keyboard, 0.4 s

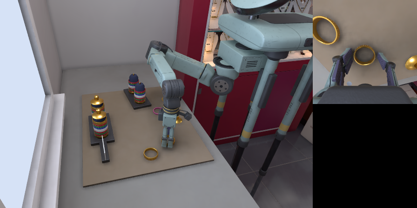R 77 659 709, 0 100 0, 13 0 99, 70. Base. Camera 691, 2 56 83, 100 -4 0

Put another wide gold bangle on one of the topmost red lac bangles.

> f4 x21
